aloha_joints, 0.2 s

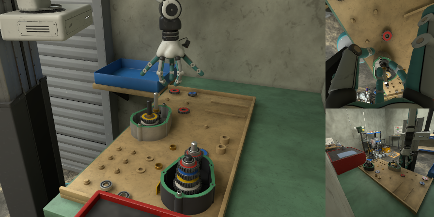R joints -5 36 122 -6 20 103, 493 30 151, 3 -4 -100, -3 -100 3, 50, tips 0 -33 147, 113 -37 129, 19 27 147, -19 26 147, -112 -36 129. Torso joints 837. Base. Camera 527 -1002 527, -6 90 -43, 100 6 0
[-0.088, 0.635, 2.132, -0.109, 0.349, 1.790, 0.31, 0.000, -0.033, 0.147, 0.113, -0.037, 0.129, 0.019, 0.027, 0.147, -0.019, 0.026, 0.147, -0.112, -0.036, 0.129, 0.837, 0.000, 0.000, 0.000]

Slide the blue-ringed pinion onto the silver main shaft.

[-0.184, 0.704, 2.045, -0.136, 0.362, 1.816, 0.31, 0.000, -0.033, 0.147, 0.112, -0.036, 0.130, 0.020, 0.027, 0.147, -0.020, 0.027, 0.147, -0.112, -0.037, 0.129, 0.837, 0.000, 0.000, 0.000]
